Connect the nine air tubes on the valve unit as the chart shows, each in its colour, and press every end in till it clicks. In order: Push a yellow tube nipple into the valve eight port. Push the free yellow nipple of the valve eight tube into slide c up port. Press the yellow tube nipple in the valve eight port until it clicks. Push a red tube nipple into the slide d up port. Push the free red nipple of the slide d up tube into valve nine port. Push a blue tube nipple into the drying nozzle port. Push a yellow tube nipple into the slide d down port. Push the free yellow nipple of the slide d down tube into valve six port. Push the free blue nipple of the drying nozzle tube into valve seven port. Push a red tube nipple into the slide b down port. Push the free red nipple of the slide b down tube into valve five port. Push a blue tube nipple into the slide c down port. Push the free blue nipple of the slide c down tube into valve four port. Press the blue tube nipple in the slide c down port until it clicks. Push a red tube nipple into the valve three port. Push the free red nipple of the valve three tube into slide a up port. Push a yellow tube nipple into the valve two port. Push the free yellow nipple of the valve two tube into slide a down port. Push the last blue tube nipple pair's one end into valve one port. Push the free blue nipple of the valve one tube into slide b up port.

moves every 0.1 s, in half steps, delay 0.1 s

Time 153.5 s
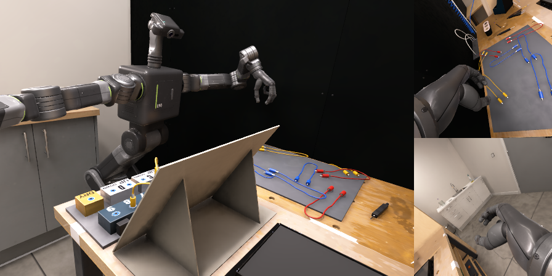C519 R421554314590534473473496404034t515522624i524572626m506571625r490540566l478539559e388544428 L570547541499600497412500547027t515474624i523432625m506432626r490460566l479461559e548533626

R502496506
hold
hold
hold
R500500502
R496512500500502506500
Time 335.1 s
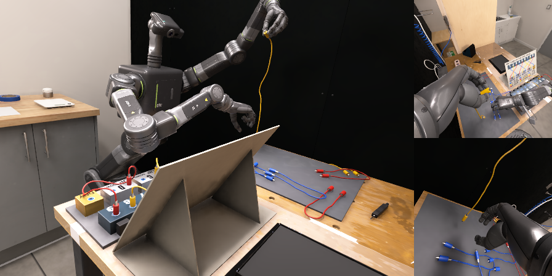C519 R547570505538591518582458538034t515522624i523571625m506572625r490540566l479539560e456563436 L560476521459585466436500577009t515466624i523443625m506442625r490457556l478458551e537495598

hold
hold
hold
hold
hold
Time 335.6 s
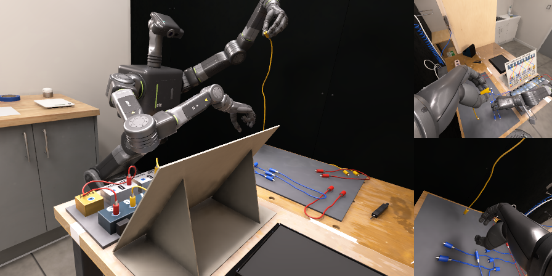C519 R547570505538591518582458538034t515522624i523571625m506572625r490540566l479539560e456563436 L560476521459585466436500577009t515466624i523443625m506442625r490457556l478458551e537495598

hold
hold
hold
hold
hold
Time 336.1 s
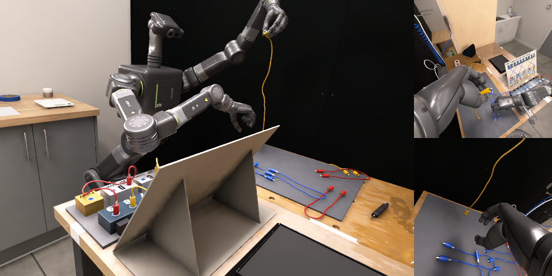C519 R547570505538591518582458538034t515522624i523571625m506572625r490540566l479539560e456563436 L560476521459585466436500577009t515466624i523443625m506442625r490457556l478458551e537495598

hold
hold
hold
hold
hold
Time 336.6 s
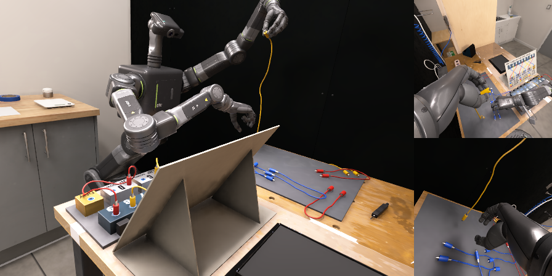C519 R547570505538591518582458538034t515522624i523571625m506572625r490540566l479539560e456563436 L560476521459585466436500577009t515466624i523443625m506442625r490457556l478458551e537495598

hold
hold
hold
hold
hold
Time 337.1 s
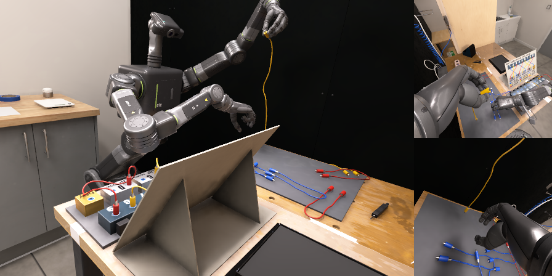C519 R547570505538591518582458538034t515522624i523571625m506572625r490540566l479539560e456563436 L560476521459585466436500577009t515466624i523443625m506442625r490457556l478458551e537495598

hold
hold
hold
hold
hold
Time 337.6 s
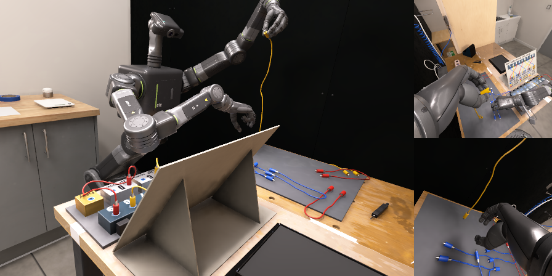C519 R547570505538591518582458538034t515522624i523571625m506572625r490540566l479539560e456563436 L560476521459585466436500577009t515466624i523443625m506442625r490457556l478458551e537495598

hold
hold
hold
hold
hold
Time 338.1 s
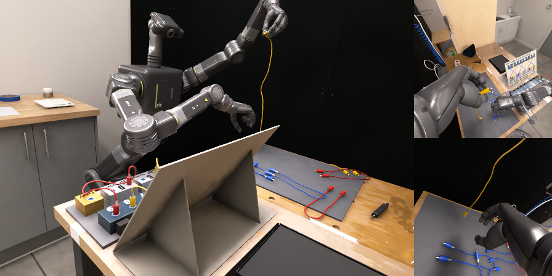C519 R547570505538591518582458538034t515522624i523571625m506572625r490540566l479539560e456563436 L560476521459585466436500577009t515466624i523443625m506442625r490457556l478458551e537495598

hold
hold
hold
hold
hold
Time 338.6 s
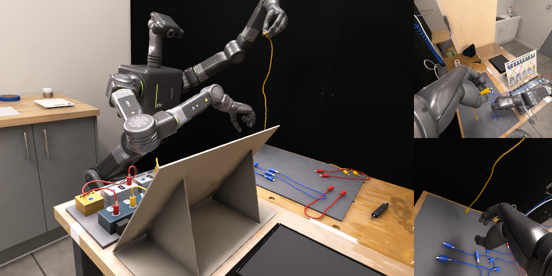C519 R547570505538591518582458538034t515522624i523571625m506572625r490540566l479539560e456563436 L560476521459585466436500577009t515466624i523443625m506442625r490457556l478458551e537495598

hold
hold
hold
hold
hold
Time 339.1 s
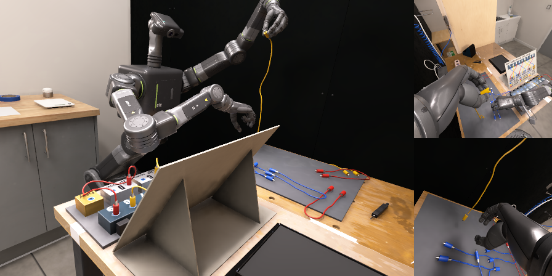C519 R547570505538591518582458538034t515522624i523571625m506572625r490540566l479539560e456563436 L560476521459585466436500577009t515466624i523443625m506442625r490457556l478458551e537495598

hold
hold
hold
hold
hold
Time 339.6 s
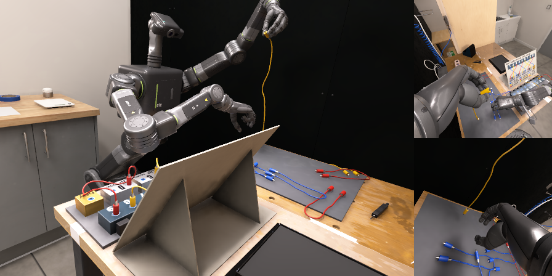C519 R547570505538591518582458538034t515522624i523571625m506572625r490540566l479539560e456563436 L560476521459585466436500577009t515466624i523443625m506442625r490457556l478458551e537495598

hold
hold
hold
hold
hold
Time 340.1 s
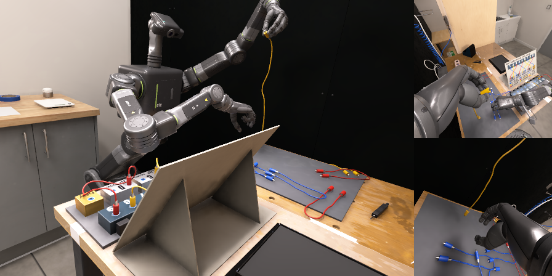C519 R547570505538591518582458538034t515522624i523571625m506572625r490540566l479539560e456563436 L560476521459585466436500577009t515466624i523443625m506442625r490457556l478458551e537495598

hold
hold
hold
hold
hold
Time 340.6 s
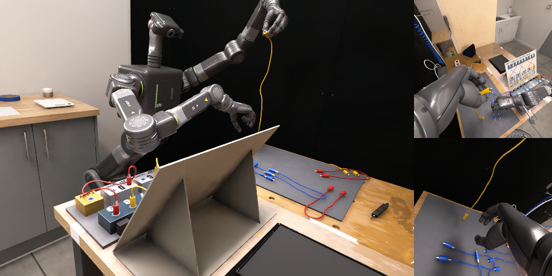C519 R547570505538591518582458538034t515522624i523571625m506572625r490540566l479539560e456563436 L560476521459585466436500577009t515466624i523443625m506442625r490457556l478458551e537495598

hold
hold
hold
hold
hold
